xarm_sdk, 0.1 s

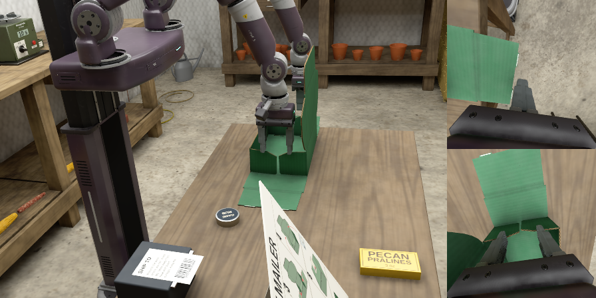R 484 -116 85, 0 -1 -100, -100 0 0, 62. L 485 311 34, -1 0 -100, -1 100 0, 0. Base. Camera 714 -1188 640, -30 84 -45, 95 29 -8
right.set_servo_cartesian([484.4, -116.2, 85.1, 179.7, -0.3, -90.1])
right.set_gripper_position(557)
left.set_servo_cartesian([485.3, 310.9, 33.6, -180.0, -0.3, -179.6])
left.set_gripper_position(0)
base.move(0.0, 0.0, 0.0)

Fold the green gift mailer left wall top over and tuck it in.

right.set_servo_cartesian([484.7, -117.5, 75.3, 180.0, -0.3, -90.3])
right.set_gripper_position(541)
left.set_servo_cartesian([486.7, 311.0, 18.5, -180.2, -0.1, -179.7])
base.move(0.1, 0.0, 0.0)
